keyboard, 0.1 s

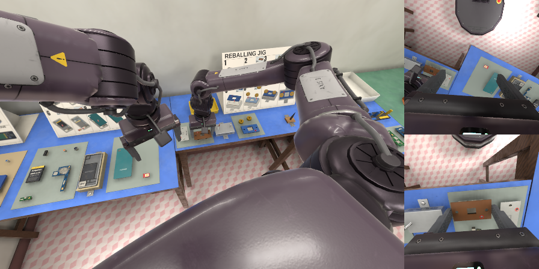R 2 625 433, 0 100 0, -98 0 -18, 83. L -121 385 224, 0 100 0, -85 0 -52, 110. Camera 663, 0 82 57, 100 0 0

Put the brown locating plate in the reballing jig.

R> d12 r13 w5 x3
